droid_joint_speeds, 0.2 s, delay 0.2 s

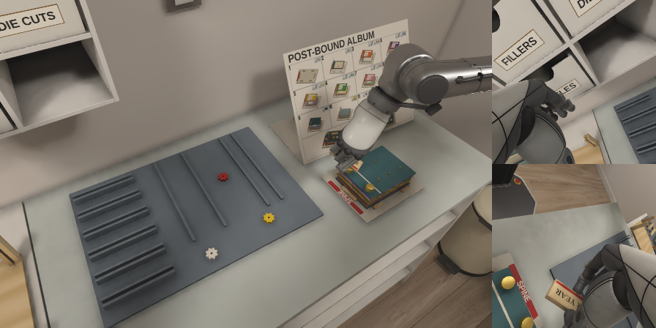R joints 25 79 -41 124 85 -55 -65, 505 -353 915, 34 -15 -93, -19 95 -23, 12, tips 17 31 122, 18 72 123, 7 47 74, -11 44 65. L joints 64 64 -48 117 58 -85 63, 673 250 1166, 0 0 -100, -100 0 0, 104, tips 9 10 133, 25 -112 135, 7 -113 135, -11 -113 131. Torso joints 788. Base. Camera 253 168 1473, 51 -44 -74, -65 -76 0

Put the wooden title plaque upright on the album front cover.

[0.24, -0.15, -0.12, -0.51, 0.41, -0.81, -1.13, 1.00, 0.000, 0.000, 0.000, 0.000, 0.000, 0.000, 0.000, 0.000, 0.000, 0.000, 0.000, 0.000, 0.00, 0.00, 0.00, 0.00, 0.00, 0.00, 0.00, 0.00, 0.000, 0.000, 0.000, 0.000, 0.000, 0.000, 0.000, 0.000, 0.000, 0.000, 0.000, 0.000, 0.000, 0.000, 0.000, 0.00]
